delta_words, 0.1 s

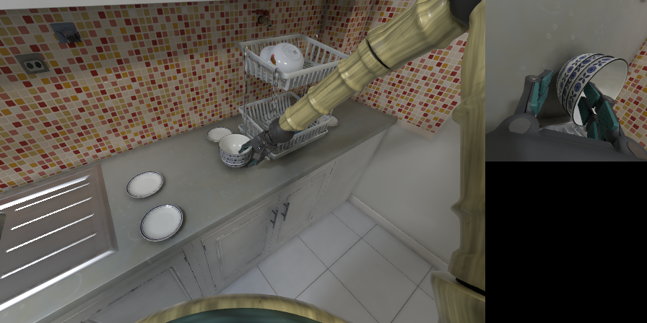R 29 550 650, -44 81 39, -60 -59 54, 59. Base. Camera 1495, 0 67 74, 100 0 0

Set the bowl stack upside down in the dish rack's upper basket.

R left 7 down 15 away 8 tipaway 1 tipleft 2 B500500500
